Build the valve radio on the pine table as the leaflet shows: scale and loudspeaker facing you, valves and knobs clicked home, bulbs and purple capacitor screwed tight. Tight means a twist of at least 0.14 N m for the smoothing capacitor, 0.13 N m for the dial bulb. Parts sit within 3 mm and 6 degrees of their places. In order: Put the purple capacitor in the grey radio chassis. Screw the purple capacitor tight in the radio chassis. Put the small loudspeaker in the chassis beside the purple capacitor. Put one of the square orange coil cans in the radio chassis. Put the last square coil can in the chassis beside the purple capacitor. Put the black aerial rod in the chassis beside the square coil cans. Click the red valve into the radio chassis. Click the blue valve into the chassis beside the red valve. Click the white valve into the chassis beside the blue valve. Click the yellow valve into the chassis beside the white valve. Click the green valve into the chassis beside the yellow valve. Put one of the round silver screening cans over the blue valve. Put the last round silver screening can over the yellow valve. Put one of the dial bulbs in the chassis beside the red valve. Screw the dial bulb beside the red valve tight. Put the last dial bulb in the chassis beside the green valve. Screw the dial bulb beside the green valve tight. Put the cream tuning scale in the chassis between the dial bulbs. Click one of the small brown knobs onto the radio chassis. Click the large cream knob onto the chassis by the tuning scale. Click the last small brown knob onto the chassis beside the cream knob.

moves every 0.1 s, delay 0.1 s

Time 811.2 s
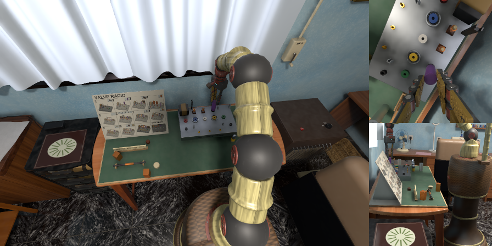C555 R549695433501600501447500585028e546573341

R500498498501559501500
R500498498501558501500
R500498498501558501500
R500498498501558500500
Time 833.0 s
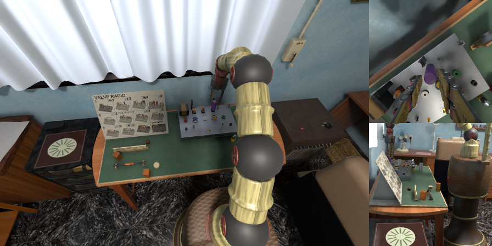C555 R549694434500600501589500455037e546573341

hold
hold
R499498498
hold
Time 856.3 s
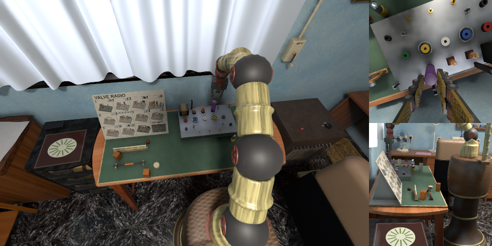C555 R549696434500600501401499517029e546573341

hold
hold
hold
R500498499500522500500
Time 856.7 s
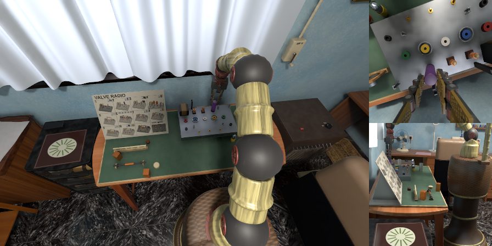C555 R549696434500600501401499517028e546573341

R500498499500544500500
R500498499500555500500
R500498499500555501500
R500498499500556501500
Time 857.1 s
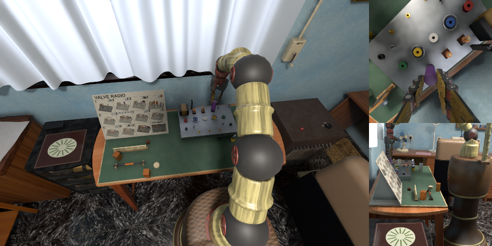C555 R549696434500600502421499561028e546573341

R500498499500556501500
R500498499500556501500
R500498499500555501500
R500498499500555501500
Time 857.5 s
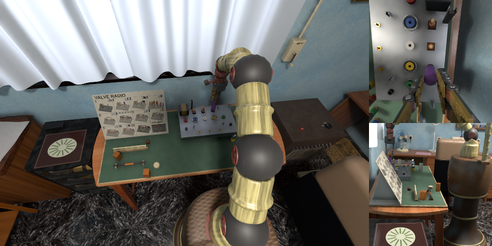C555 R549696434500600502488498599028e546573341

R500498499500556501500
R500498498500556501500
R500498498500552501500
R500498498500534501500
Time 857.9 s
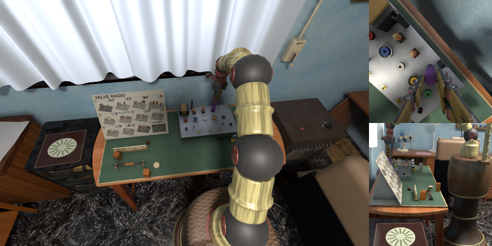C555 R549696434500600502562498578028e546573341

hold
hold
hold
R500498498499500500510
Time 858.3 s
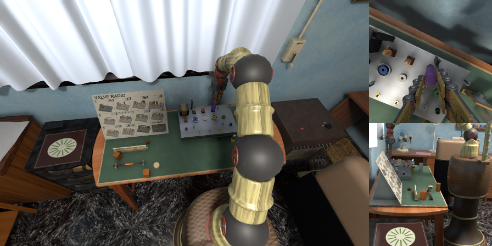C555 R549696433500600502582499557028e546573341

R500498498499500500509
hold
R500498498500500501500
hold
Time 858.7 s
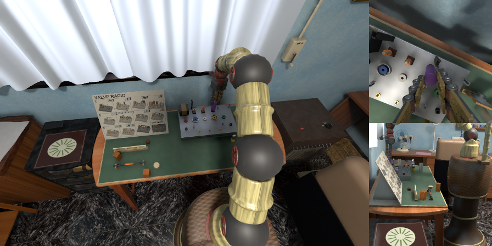C555 R549696433500600502582499557030e546573341

hold
hold
hold
R500498499500488500500
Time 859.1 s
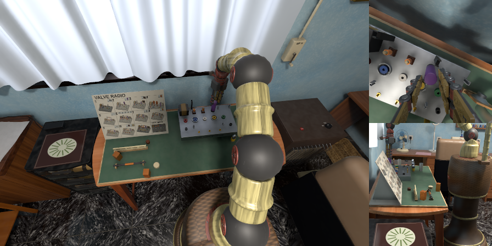C555 R549696433499600502583499556037e546573341

R500498499500466499500
R500498499501449499500
R499498499501443499500
R500498499500443500500
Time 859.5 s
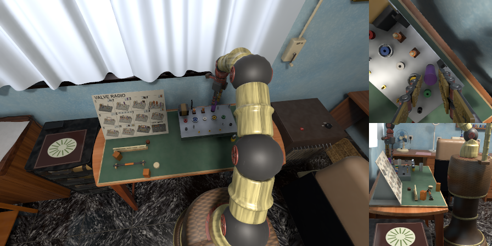C555 R549696434500600502545498590037e546573341

R500498499500443500500
R500498499500443499500
R499498498501443499500
R499498498501443499500
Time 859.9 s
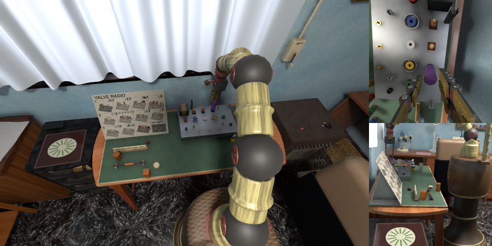C555 R549696434500600502466499594037e546573341

R500498499500443500500
R500498499500442499500
R500499499500442499500
R499498499501443499500
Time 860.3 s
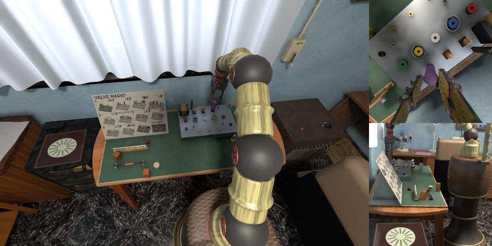C555 R549696434500600502408499539037e546573341

R500498499501443500500
R500498498500443500500
R500498498500443499500
R499498499501442499500
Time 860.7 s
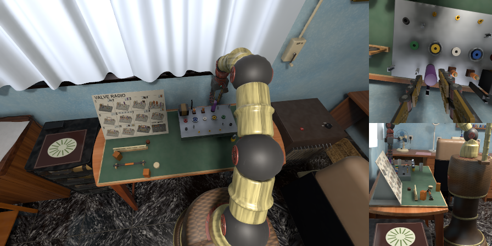C555 R549696433499600502408500460037e546573341

R499498499501442499500
R500498499500443499500
R500498499500443499500
R500498499500443500500
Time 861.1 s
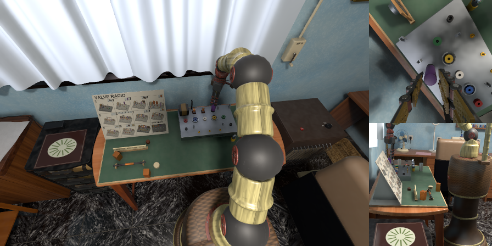C555 R549696434500600502466501406037e546573341

R499498498501443500500
R500498499501443500500
R500498498501442499500
R500498499501442499500
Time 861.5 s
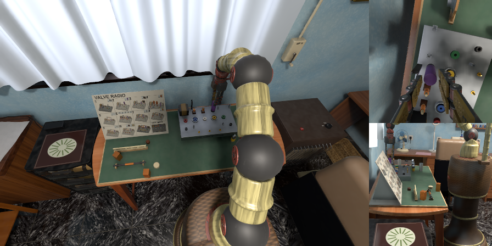C555 R549696434499600502545502411037e546573341

R499498499501443499500
R499498499500455499500
R499498499500477500500
R500498499500493500500
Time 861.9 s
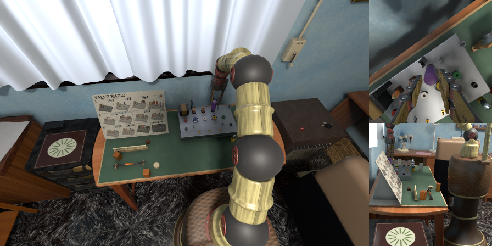C555 R549696434500600502592501462037e546573341

hold
R500498498500500500463
hold
hold
hold
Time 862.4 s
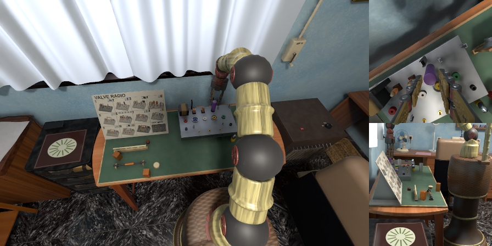C555 R549696434500600502593501464037e546573341

hold
hold
hold
hold
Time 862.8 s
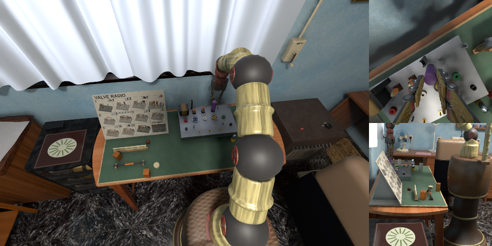C555 R549696434500600502593501463028e546573341

hold
hold
R500498499500512500500
R500498499500534500500
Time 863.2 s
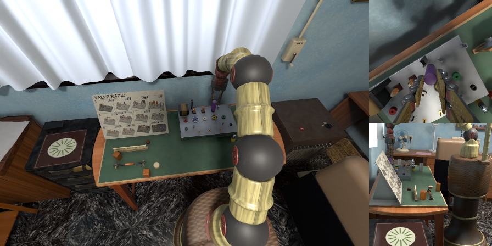C555 R549696433499600502593501462028e546573341

R500498499500551500500
R500498499500557500500
R500498499500557501500
R500498498500557501500
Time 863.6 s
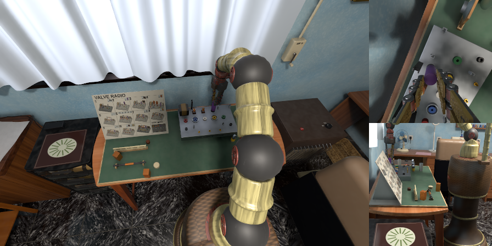C555 R549696434500600502546502411028e546573341

R500498498500558501500
R500498498500558501500
R500498498500557501500
R500498498500557501500
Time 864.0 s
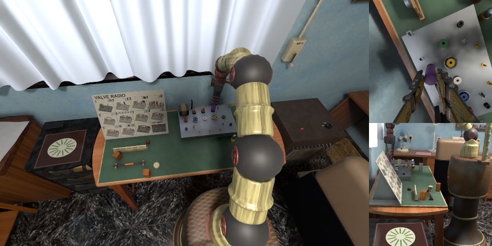C555 R549696433500600502467502406028e546573341

R500498498500558501500
R500498498500558501500
R500498498500557502500
R500498498500557502500
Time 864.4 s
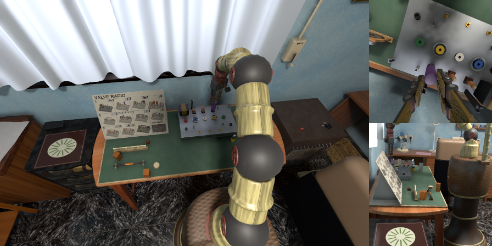C555 R549696433501600502409502459028e546573341

R500498498499558502500
R500498498499558502500
R500498498500557502500
R500498498500557502500
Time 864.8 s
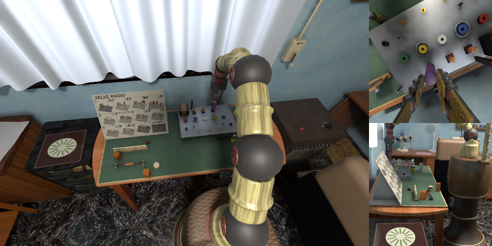C555 R549696433501600502408500539028e546573341

R500498498500558502500
R500498498501558502500
R500498498501557502500
R500498498501557502500
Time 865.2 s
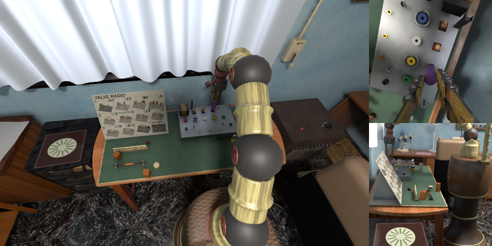C555 R549696433501600501465500594028e546574341

R500498498501558501500
R500498499501558500500
R500498499501557500500
R500498499501557500500
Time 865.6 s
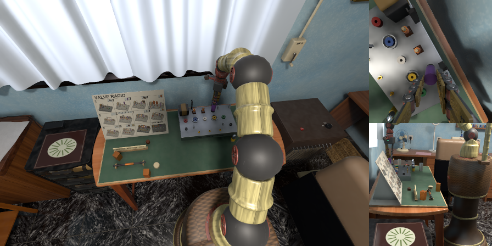C555 R549696433500600501544499590028e546574341

R500497499501545500500
R500497499501524500500
hold
hold
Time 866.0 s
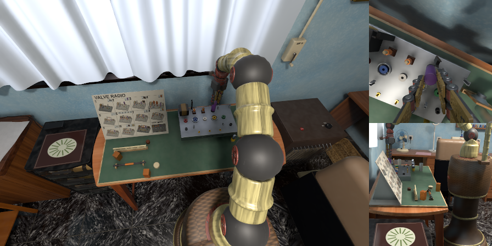C555 R549696433500600501583499556028e546573341

hold
R500497499500500500510
R500497499500500500509
hold
hold
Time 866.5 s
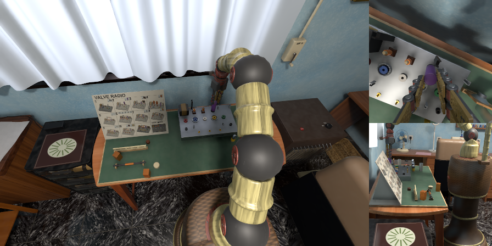C555 R549696433500600501583499556029e546574341

hold
hold
R499499498500488500500
R499499498501466500500
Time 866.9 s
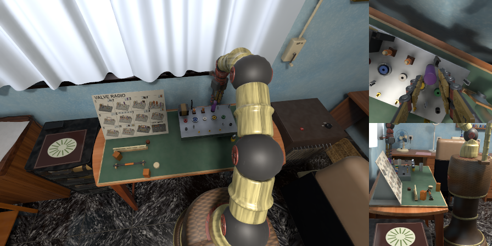C555 R549696434500600501582499557037e546574341

R500498498501449499500
R500498499501443499500
R499498499500443499500
R499499499500443500500
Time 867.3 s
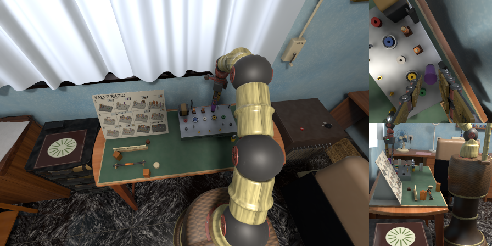C555 R549696434500600502526498597037e546573341

R500498499500442500500
R501498499501442499500
R500498499501443499500
R499498498500443499500
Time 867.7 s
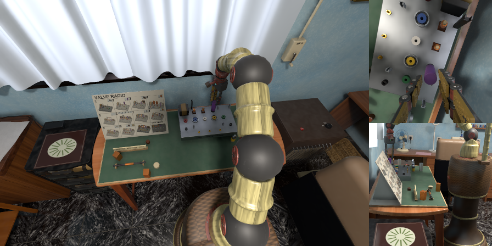C555 R549696434500600502447498585037e546573341

R499498498500443499500
R500499499500443499500
R500499499500443500500
R500498499500442500500
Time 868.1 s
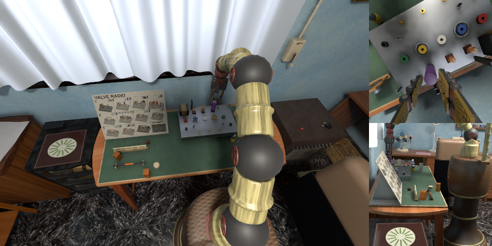C555 R549696434500600502402500520037e546573341

R500498499501442500500
R500498498501443499500
R499498498501443499500
R499498499501443499500
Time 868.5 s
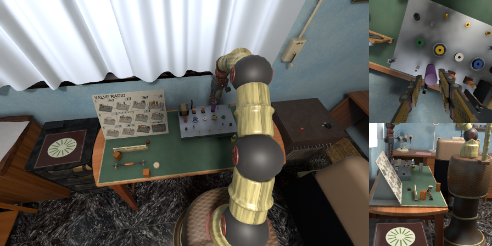C555 R549696433500600502418501442037e546573341

R499498499500443499500
R500498499500443499500
R500498499500442500500
R500498498501442500500
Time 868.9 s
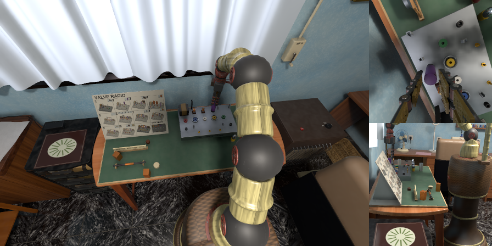C555 R549696434500600502486502401037e546574341

R500498498501443499500
R499498498501443499500
R499499499500443499500
R499499499500443500500
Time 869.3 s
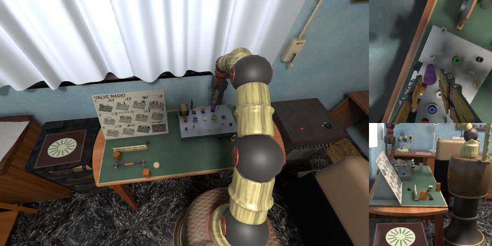C555 R549696434500600502563502422037e546573341

R500498499500455500500
R500498499501476500500
hold
hold
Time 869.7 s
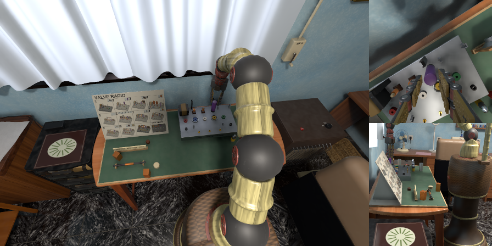C555 R549696434500600502593501464037e546574341

R500498498500501500463
hold
hold
hold
hold
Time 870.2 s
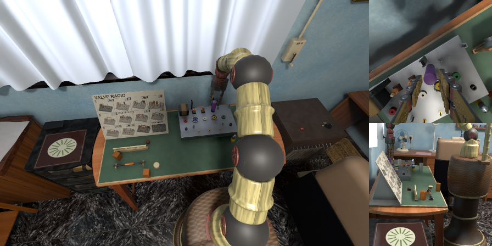C555 R549696433500600502593501463037e546573341

hold
R500498499
hold
hold
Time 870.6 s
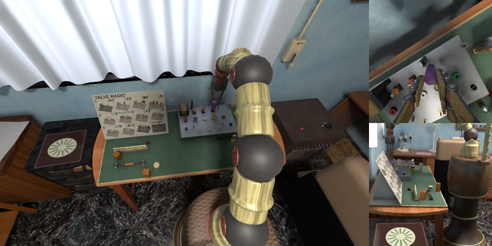C555 R549696433499600502593501463028e546573341

hold
R500498499500512500500
R500498499500533500500
R500498499500550500500
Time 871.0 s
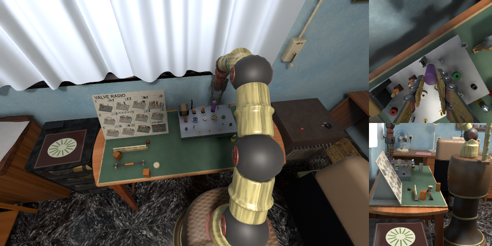C555 R549696434499600502591501458028e546573341

R500498499499557501500
R500498499499558501500
R500498499500557501500
R500498498500557500500
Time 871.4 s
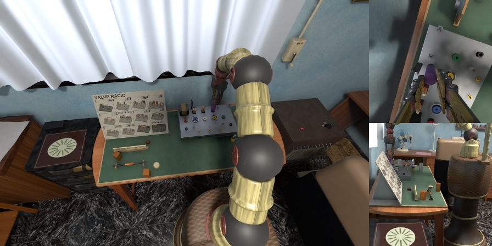C555 R549696434500600502537502407028e546574341

R500498498500557501500
R500498498500558501500
R500498498499558501500
R500498498499557501500
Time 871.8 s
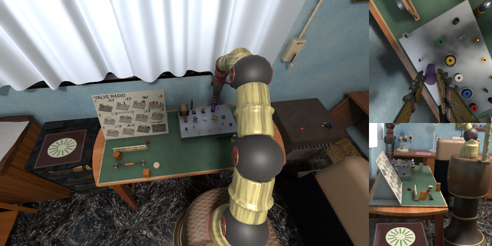C555 R549696433500600502458502409028e546573341

R500498498499557501500
R500497498499558502500
R500497498500558502500
R500497498500557502500
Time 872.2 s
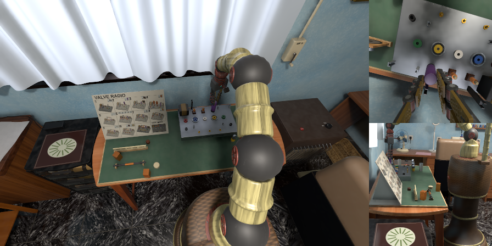C555 R549696433501600502405501469028e546573341

R500497498500557502500
R500497498500558502500
R500497499500559502500
R500498499499560501500
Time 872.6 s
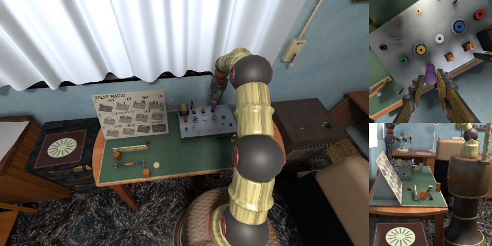C555 R549696433500600502411499546029e546573341

R500498499500560501500
R500498499500560501500
R500498499499559501500
R500498499500559501500
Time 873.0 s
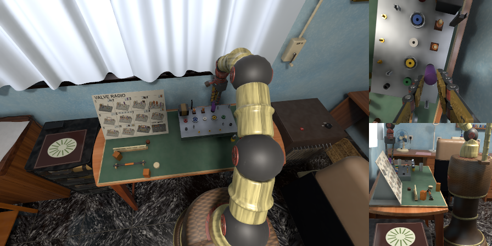C555 R549696434500600502473498596028e546574341

R500498499500560500500
R500498499500560500500
R500498499500560500500
R500498498501547500500
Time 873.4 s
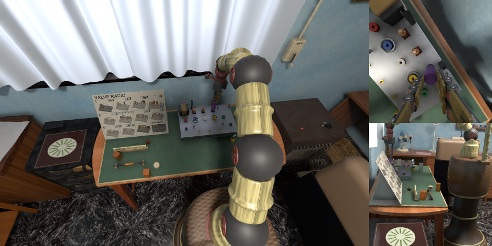C555 R549696434500600501552499586029e546574341

R500498498500526500500
hold
hold
R500498499
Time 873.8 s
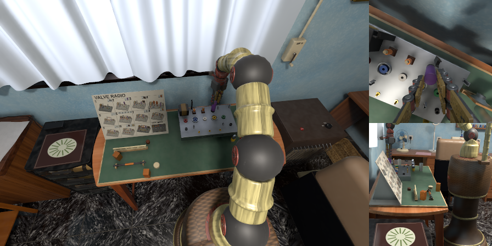C555 R549696433500600502582499558028e546573341

R500498499500502500510
hold
hold
hold
hold
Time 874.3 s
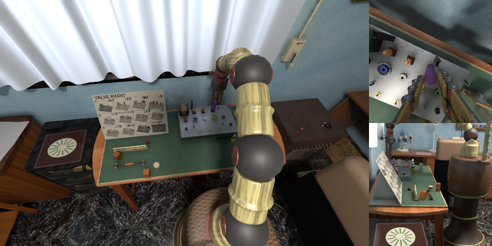C555 R549696434500600502582499557035e546573341

R500499498500500500500
hold
hold
hold
R499493499
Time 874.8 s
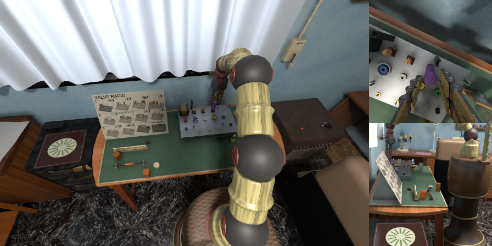C555 R549696433500600502582499557038e546573341

R500488499
R505482499500497500500
R512481498500492500490
R521484498500487500500
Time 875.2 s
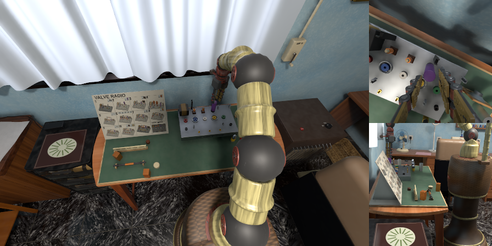C555 R551691433500600502581499559038e547572340

R528490498500484500500
R531497498500482500500
R531500498500481500500
R530502498500481499500
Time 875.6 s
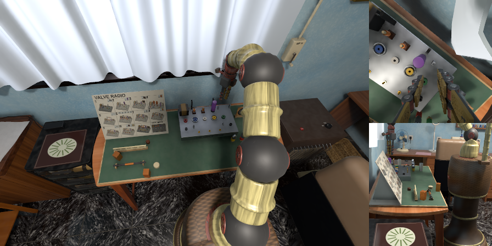C555 R562689433499600502565499576028e551570339

R530502498500482499500
R530503497500482499500
R530504497500482499500
R530505498500481499500
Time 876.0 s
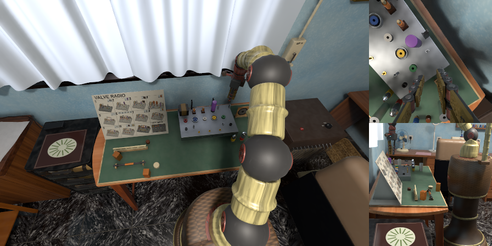C555 R575690433500600501543499590028e557572340

R530505498500481500500
R530505498500482500500
R530506498500482499500
R530508498501481499500
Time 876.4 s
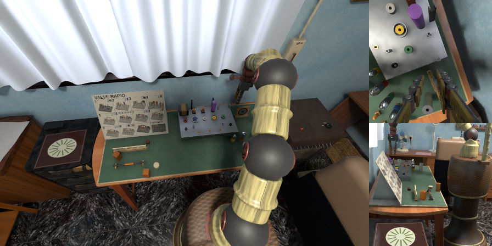C555 R587693433499600501517499598028e564576341

R529512497500482499500
R526515497500484500500
R522517498500487499500
R513516498501492499500
